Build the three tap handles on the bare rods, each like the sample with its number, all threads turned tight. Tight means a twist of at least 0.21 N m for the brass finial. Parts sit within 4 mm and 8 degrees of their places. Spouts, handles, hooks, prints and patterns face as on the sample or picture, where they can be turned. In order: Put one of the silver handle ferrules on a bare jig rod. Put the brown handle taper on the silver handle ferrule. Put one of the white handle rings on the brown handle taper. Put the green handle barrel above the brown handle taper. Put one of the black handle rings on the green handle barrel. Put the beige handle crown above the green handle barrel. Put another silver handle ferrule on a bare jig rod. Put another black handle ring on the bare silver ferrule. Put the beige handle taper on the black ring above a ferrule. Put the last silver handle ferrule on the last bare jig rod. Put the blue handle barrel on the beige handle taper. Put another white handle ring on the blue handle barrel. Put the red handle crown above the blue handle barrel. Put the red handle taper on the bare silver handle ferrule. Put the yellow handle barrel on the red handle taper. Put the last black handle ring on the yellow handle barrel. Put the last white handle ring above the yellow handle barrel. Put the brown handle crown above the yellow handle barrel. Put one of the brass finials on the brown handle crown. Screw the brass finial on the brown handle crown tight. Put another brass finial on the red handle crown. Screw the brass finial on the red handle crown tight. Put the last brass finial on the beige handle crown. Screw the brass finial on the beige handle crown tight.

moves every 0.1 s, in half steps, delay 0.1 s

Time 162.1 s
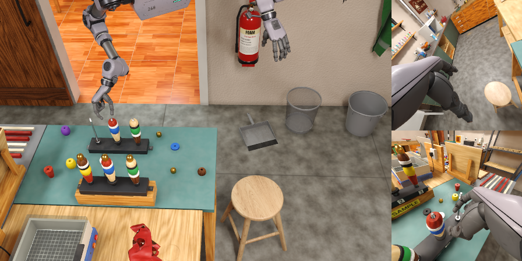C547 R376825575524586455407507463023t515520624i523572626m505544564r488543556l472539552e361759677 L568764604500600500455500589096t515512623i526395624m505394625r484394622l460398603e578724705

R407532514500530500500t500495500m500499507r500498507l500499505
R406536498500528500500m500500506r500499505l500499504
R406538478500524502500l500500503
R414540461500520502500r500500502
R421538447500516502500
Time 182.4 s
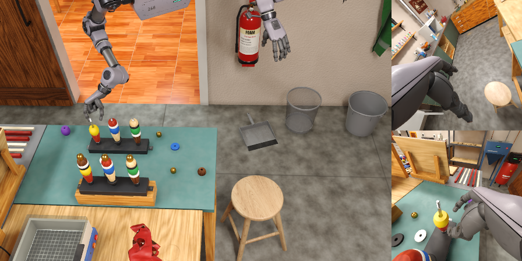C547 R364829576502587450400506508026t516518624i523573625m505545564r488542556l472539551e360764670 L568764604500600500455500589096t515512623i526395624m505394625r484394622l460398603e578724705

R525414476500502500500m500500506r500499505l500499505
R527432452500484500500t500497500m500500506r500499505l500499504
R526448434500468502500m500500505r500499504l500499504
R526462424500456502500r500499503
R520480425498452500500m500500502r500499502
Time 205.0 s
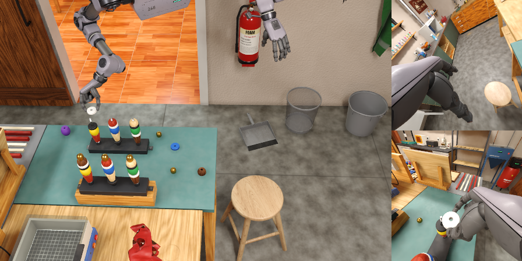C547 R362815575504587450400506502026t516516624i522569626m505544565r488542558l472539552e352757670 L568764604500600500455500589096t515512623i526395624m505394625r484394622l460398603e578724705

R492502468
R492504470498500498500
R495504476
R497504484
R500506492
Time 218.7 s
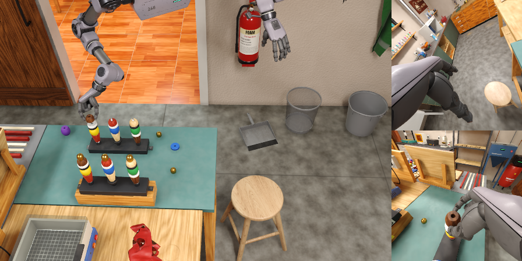C547 R362821567504586450400507502022t515520624i523570626m505545565r488542558l472539552e350762661 L568764604500600500455500589096t515512623i526395624m505394625r484394622l460398603e578724705

R500524500
R500514500
R500506500
hold
hold
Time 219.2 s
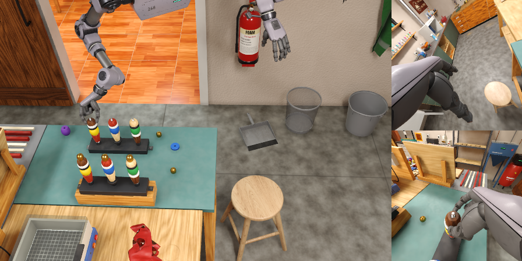C547 R362826566504586450400507502022t515520624i523570626m505545565r488542558l472539552e353764662 L568764604500600500455500589096t515512623i526395624m505394625r484394622l460398603e578724705

R501494518t501503500i500497500
R502488536t499500500i500499500
R503488546t500499500i500501500
R502488540t499497500i500504500m500500501r500499501l500500501
R502490526t500494500i501507500m500499505r500498504l500499504
R501492514t500493500i501508500m500499507r500499505l500499505
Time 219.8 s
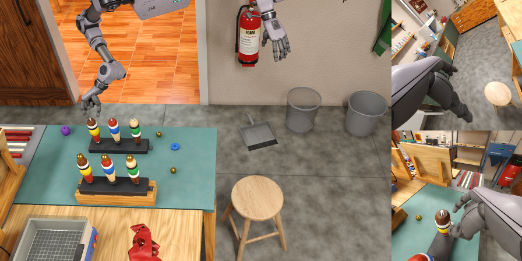C547 R362823575505586450400507502023t515520624i523571626m505545565r488542558l472539552e354760670 L568764604500600500455500589096t515512623i526395624m505394625r484394622l460398603e578724705

Rt501495500m500500506r500499506l500499505
Rm500500504
Rt500499500r500499503l500499502
Rm500500502
Rm500500501r500500501
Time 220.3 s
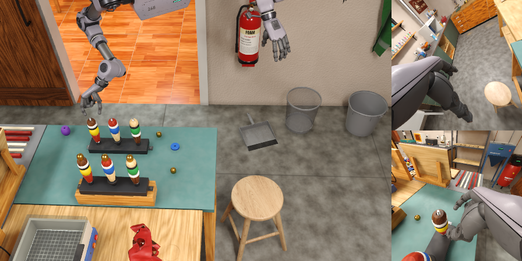C547 R362822576504586450400507502033t515514624i523579626m505544574r489540565l473537559e354759672 L568764604500600500455500589096t515512623i526395624m505394625r484394622l460398603e578724705

Rt500497501i500504501m500500505
Rt500490501i501513501m500503521
Rt500481500i502520500m500525542
Rt500478498i502519498m500549544
Rt500483498i501513498m500558530
Ri501508498m500538510
Rm500521501
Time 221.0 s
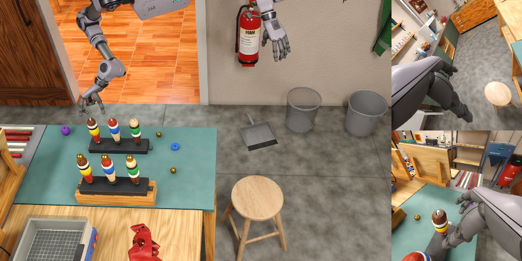C547 R362822576505586450400507502088t515491624i526601625m505586624r489540566l473537559e354759672 L568764604500600500455500589096t515512623i526395624m505394625r484394622l460398603e578724705

hold
Rm500504500
hold
hold
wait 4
R495494478506500498500t500506501i500496501m500499500
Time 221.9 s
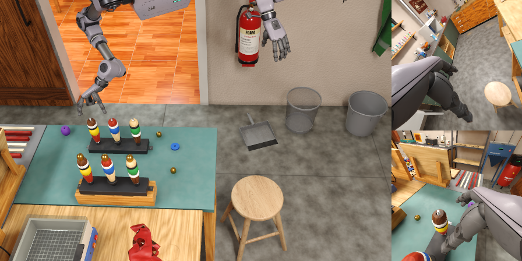C547 R362822576504586450400507502096t515488623i526605624m505606625r489540566l473537559e354759672 L568764604500600500455500589096t515512623i526395624m505394625r484394622l460398603e578724705

R491486450514500497500t500509501i499492501m500495500
R485482421522500495500t500512501i499489501m500492500
R481488409527504490500t500511500i499489500m500490500
R476498403528506492500t500511500i499489500m500489500
R474512405526508492500t500511500i499489500m500489500
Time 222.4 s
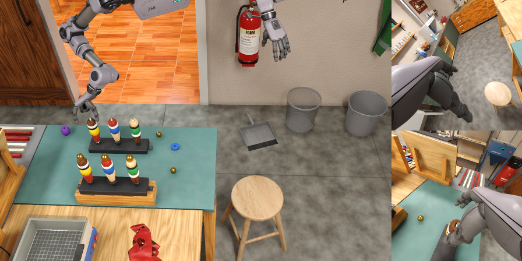C547 R359820560509593465401511505078t515501624i525592625m505597625r489540566l473537559e339759648 L568764604500600500455500589096t515512623i526395624m505394625r484394622l460398603e578724705

R477534419524506493500t500511500i499489500m500489500
R480550429520502493500t500512500i499489500m500489500
R486570441518496493500t500511500i499490500m500489500
R491582448518490495500t500503500i500495500m500489500
R493590454518486495500t500502500i500496500m500495500
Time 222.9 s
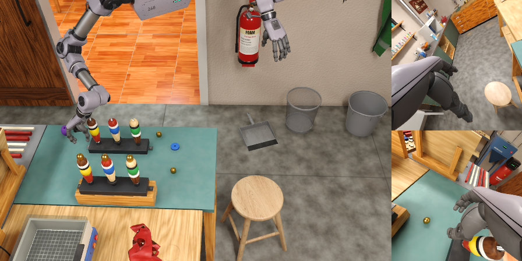C547 R354833540515598484402516509045t515518624i523576625m505580625r489540566l473537559e341764622 L568764604500600500455500589096t515512623i526395624m505394625r484394622l460398603e578724705

R497590458516484495500t500502500m500495500
R498578468512484497500i500497500m500499500
R501566478510486497500t500499500i500499500m500499500
R501546488506490500500t500499500
R502530492502494500500t500505499i500498499m500497499
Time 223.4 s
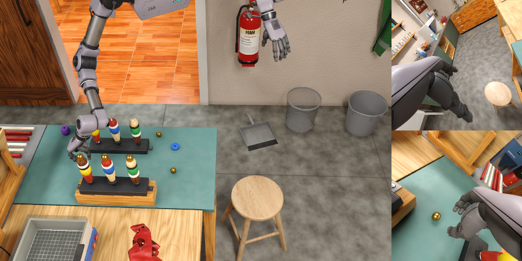C547 R353853531520598499402520499040t515519624i523573625m505575625r489540566l473537559e358776611 L568764604500600500455500589096t515512623i526395624m505394625r484394622l460398603e578724705

Rt500501500i500501500m500499500
R500504500t500502500i500499500m500499500
Rt500499501i500502501
Ri500501500
hold
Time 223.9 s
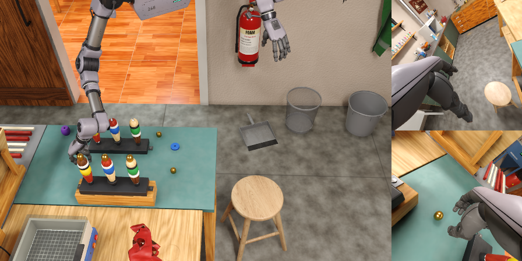C547 R353856530520598500402520497038t515520625i523573625m505573625r489540566l473537559e361777609 L568764604500600500455500589096t515512623i526395624m505394625r484394622l460398603e578724705

hold
R501516482502500500500
R502532466
R506538462
R502542470
R501536480
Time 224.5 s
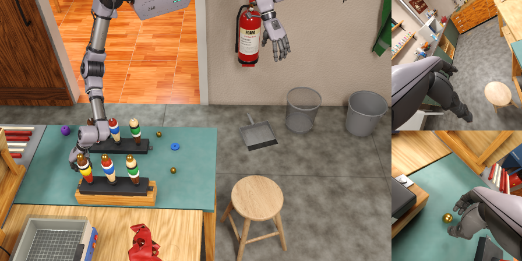C547 R354863524520598501402520497038t515520625i523573625m505573625r489540566l473537559e369778602 L568764604500600500455500589096t515512623i526395624m505394625r484394622l460398603e578724705

R499524490
R500512500
hold
hold
hold
hold
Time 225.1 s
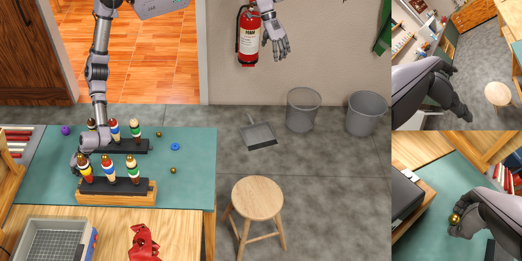C547 R354867522520598501402520497038t515520625i523573625m505573625r489540566l473537559e374779597 L568764604500600500455500589096t515512623i526395624m505394625r484394622l460398603e578724705

Rt500505500i500497500m500497500
Rt500506500i500496500m500495500
Rt500506500i500496500
Rt500505500i500496500m500495500
Rt500505500i500496500m500495500
Rt500505500i500496500m500495500
Rt500500499i500496500m500498500
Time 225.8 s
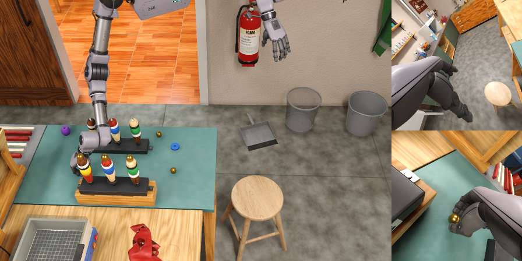C547 R354867522520598501402520497024t515528625i522568625m505567625r489540566l473537559e374779597 L568764604500600500455500589096t515512623i526395624m505394625r484394622l460398603e578724705

Rt500503499i500499500
Rt501509497i500497499m500497498r500500499l500500499
Rt501516496i500496499m500494498r500500497l500500497
R500486498500498500500t501516495i500494498m500494497
R500462498500496500500t501514496r500500497
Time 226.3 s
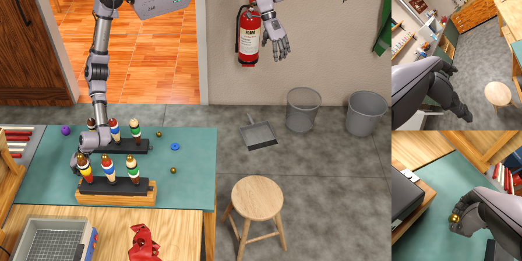C547 R354867522520598501402520497022t515529624i522566625m505565625r489540565l473537558e374779597 L568764604500600500455500589096t515512623i526395624m505394625r484394622l460398603e578724705

R498438492500482500500i499493498m500493497r500500497l500500498
R495424482500460500500l500500498
R492420474500442500500r500500497l500500498
R490428475502436500500r500501497l500501498
R492434474502436498500
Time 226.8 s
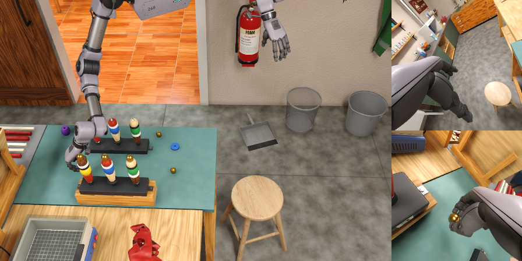C547 R353851519518598506406519471021t515530624i522567625m505566625r489540560l473537554e362776603 L568764604500600500455500589096t515512623i526395624m505394625r484394622l460398603e578724705

R494434470500436498500
R494430466500436500500r500501498l500501498
R494428466500438500500
R496424464500438498500
R496420460500436498500
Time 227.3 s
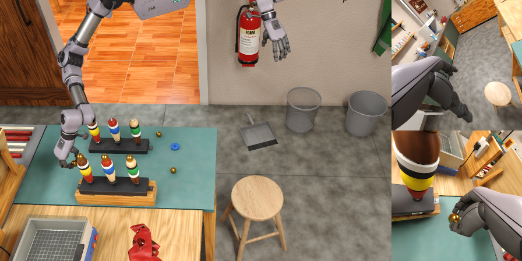C547 R351833511511598516439519423021t515530624i522567625m505566625r488542557l473539552e344764603 L568764604500600500455500589096t515512623i526395624m505394625r484394622l460398603e578724705

R497418456500436498500r500501499l500501499
R497418456502438498500
R497418456500436500500
R499422456500436500500
R500426460500436498500
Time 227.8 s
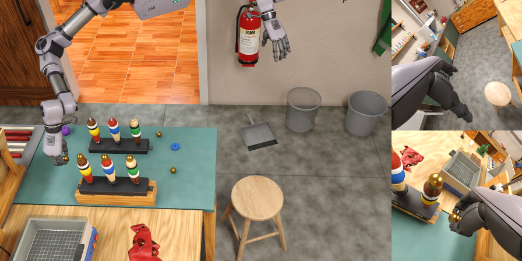C547 R350811500501598520494520402021t515530624i522567625m505566625r488543556l472540551e331742593 L568764604500600500455500589096t515512623i526395624m505394625r484394622l460398603e578724705

R500430462500436498500
R498436464500438500500
R500438466500438500500
R500444470500442500500
R500454474502450500500
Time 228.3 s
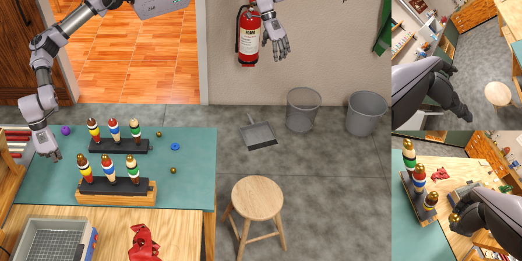C547 R350792490490598517550520416021t515530624i522567625m505566625r488543556l472540551e333735582 L568764604500600500455500589096t515512623i526395624m505394625r484394622l460398603e578724705

R501466480502462500500
R501478488500474500500
R500488494500486502500
hold
hold
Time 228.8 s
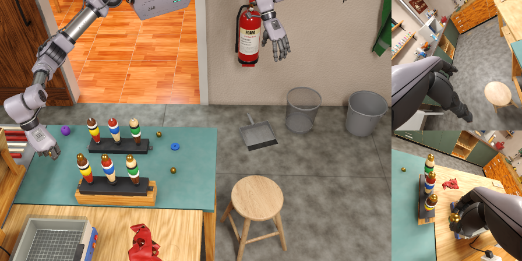C547 R350784485485598514574520436021t515530624i522567625m505566625r488543556l472540551e342738572 L568764604500600500455500589096t515512623i526395624m505394625r484394622l460398603e578724705

R500500500500500500500
R500500500
hold
B501502498
B503510491
Rt502512497i499492498m500492497 B505520481
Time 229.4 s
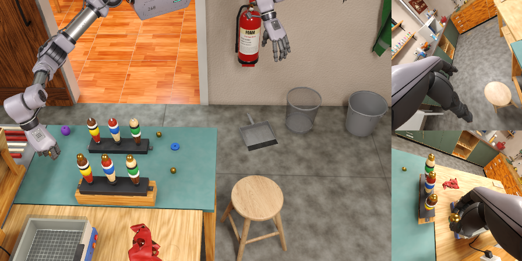C547 R349784486485598514574521436021t515530624i522567625m505566625r488543556l472540551e342738572 L568764604500600500456500590096t515512623i526395624m505394625r484394622l460398603e578724704

B509531470
B512540462
B515549454
B517555448
B519560442
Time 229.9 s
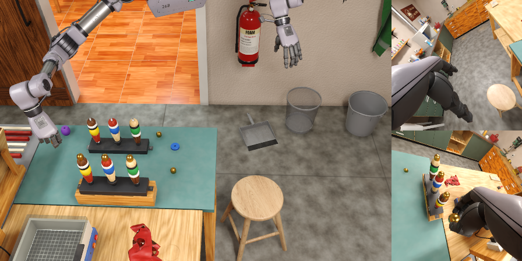C547 R348784503487598516564521426021t515530624i522566625m505565625r488543556l472540551e351738588 L581764591500600500468500595096t515512623i526395624m505394625r484394622l460398603e600724691

B520563440
B520563439
B520563439
B519560442
B517555447
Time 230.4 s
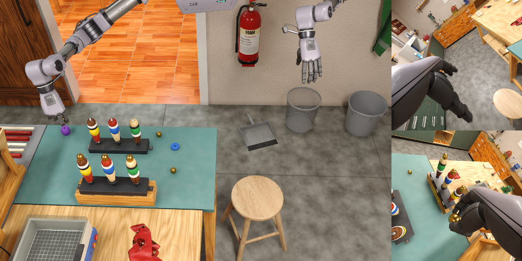C547 R350784533491598518546520413021t515530624i522566625m505565625r488543556l472540551e372738614 L597764565500600500491500600096t515512623i526395624m505394625r484394622l460398603e639725659

B515548454
B513542460
B509532470
B506523478
B503512488
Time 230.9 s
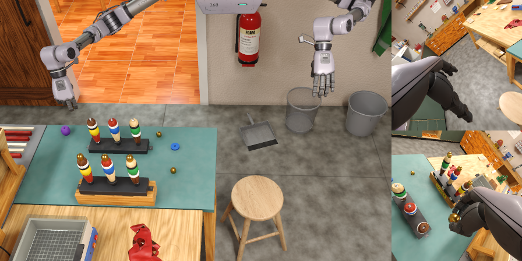C547 R356784552493598519532520408021t515530624i522566625m505565625r488543556l472540551e392738630 L605764546500600500506500600096t515512623i526395624m505394625r484394622l460398603e662725630

hold
hold
hold
hold
hold
R502508502500492500500
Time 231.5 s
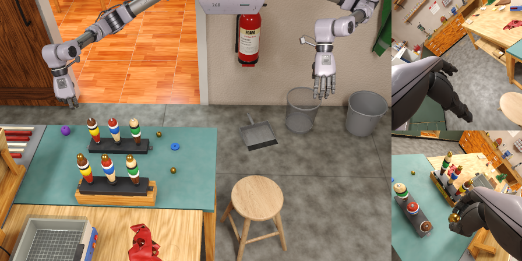C547 R356784553494598520531521407021t515530624i522566625m505565625r488543556l472540551e395738632 L605764545500600500507500600096t515512623i526395624m505394625r484394622l460398603e664724627

R504516504500482500500
R506526506500472500500
R506530508500466500500
R507536510500464500500
R507534510500464500500
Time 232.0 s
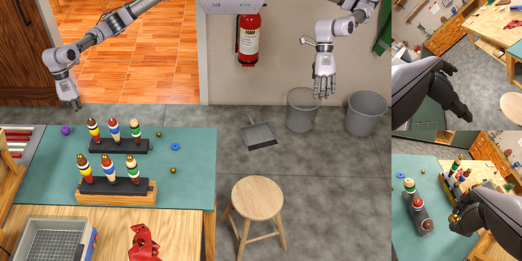C547 R358789555490598518548520415021t515530624i522566625m505565625r488543556l472540551e396740629 L605764545500600500507500600096t515512623i526395624m505394625r484394622l460398603e664724626

R507534510500462500500
R506534508500462500500
R506534508500464500500
R506534508500464500500t500513497m500493498
R507534510500462500500
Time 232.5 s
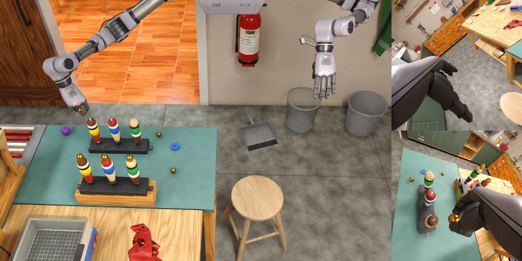C547 R359799557485598513574520436021t515530624i522566625m505565625r488543556l472540551e400743622 L605764545500600500507500600096t515512623i526395624m505394625r484394622l460398603e664724626

R509534510500462500500
R507534510500464502500
R506532508500466500500
R506528506500470500500
R504522504500474500500
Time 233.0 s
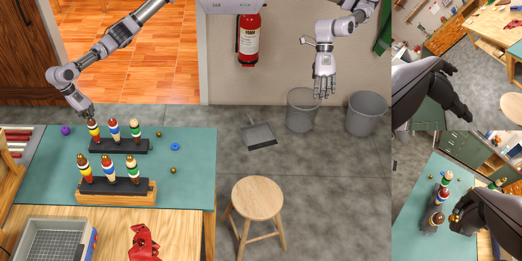C547 R361808559482598507592520465021t514530624i522566625m505565625r488543556l472540551e405744613 L605764545500600500507500600096t515512623i526395624m505394625r484394622l460398603e664724626

R502516504502482500500
R502510502502488500500
hold
hold
hold
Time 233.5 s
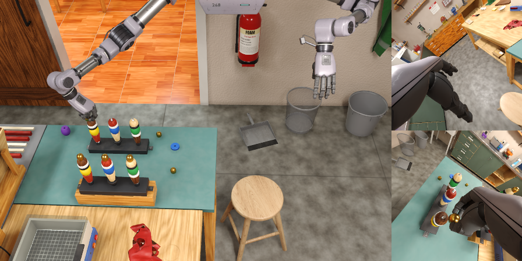C547 R362812560481598504596519480021t514530624i522566625m505565625r488543556l472540551e408742607 L605764545500600500507500600096t515512623i526395624m505394625r484394622l460398603e664724626

hold
hold
Rt502513496m500493497
hold
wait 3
R498500500
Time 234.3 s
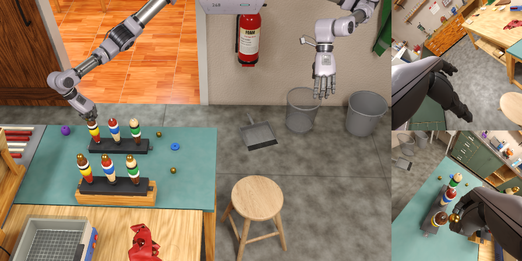C547 R362812560481598504596520480021t515530624i522566625m505565625r488543556l472540551e408742607 L605764545500600500507500600096t515512623i526395624m505394625r484394622l460398603e664724626

hold
hold
hold
R499500512498512502500
R499502522498522502500
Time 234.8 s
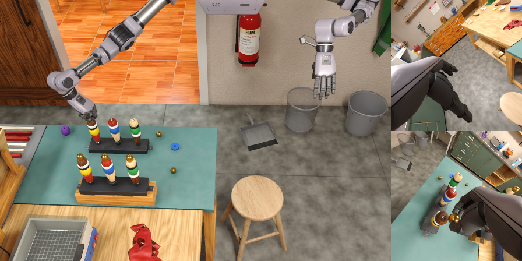C547 R362812560481598504596520478021t515530624i522566625m505565625r488543556l472540551e408742606 L605764545500600500507500600096t515512623i526395624m505394625r484394622l460398603e664724626

R502508528500522500500
R503506516498520500500
R501506510
R500506504
R500504498500490498500
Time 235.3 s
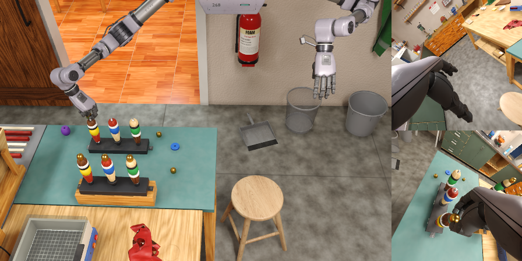C547 R362814565480598507591521464021t515530624i522566625m505565625r488543556l472540551e403748623 L605764545500600500507500600096t515512623i526395624m505394625r484394622l460398603e664724626

R500506502500478498500
R500506500500468500500
R500506502500464502500
R500504500500464502500
R500506502502464500500
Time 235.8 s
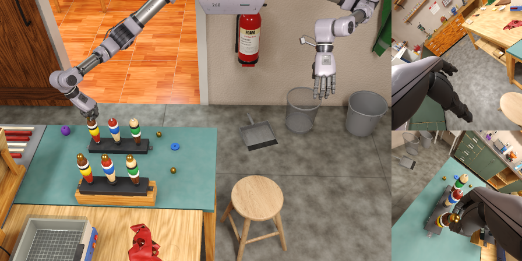C547 R362815565480598501597520487021t515529624i522566625m505565625r488543556l472540551e406747615 L605764545500600500507500600096t515512623i526395624m505394625r484394622l460398603e664724626

R502508502502466500500
R502508502502472500500
R502510504500484500500
hold
R502510504502500502500
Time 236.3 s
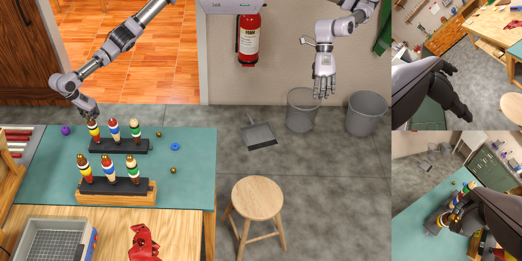C547 R361815564480598496598520510021t515528624i522565625m505564624r488543556l472540551e409743606 L605764545500600500507500600096t515512623i526395624m505394625r484394622l460398603e664724626

hold
hold
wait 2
R502506504500508500500
R502502504500516500500
R502494502500524500500
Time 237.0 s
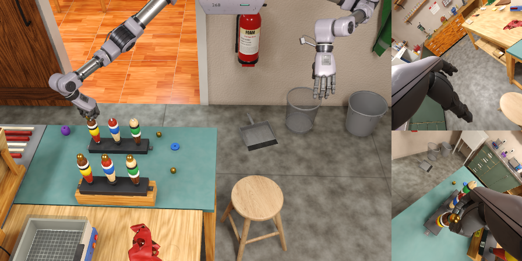C547 R361815564480598497598520508021t515528624i522565625m505564624r488543556l472540551e409743607 L605764545500600500507500600096t515512623i526395624m505394625r484394622l460398603e664724626

R502488502500530500500
R500484500500528500500
R500486498500524500500
R499490488500518500500
R497496480500510498500
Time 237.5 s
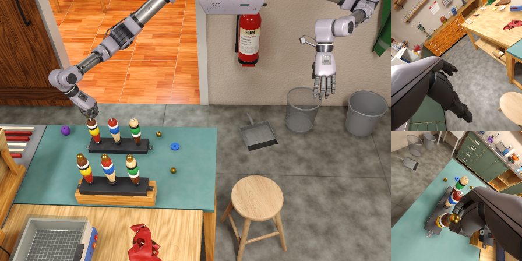C547 R362813565480598503597521485021t515529624i522565625m505564625r488543556l472540551e405747617 L605764545500600500507500600096t515512623i526395624m505394625r484394622l460398603e664724626

R496498474500506498500
R499500478
R499500488
hold
hold
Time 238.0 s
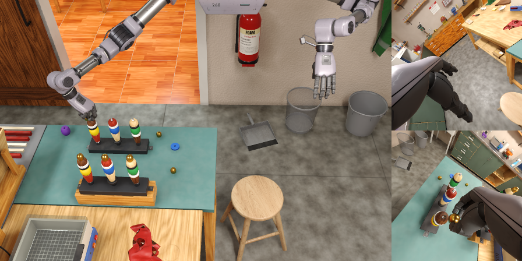C547 R361812560481598504596519479021t515529624i522565625m505564625r488543556l472540551e408742607 L605764545500600500507500600096t515512623i526395624m505394625r484394622l460398603e664724626

hold
hold
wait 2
R501502510500512500500
R503504522500524500500
R504508526500524500500
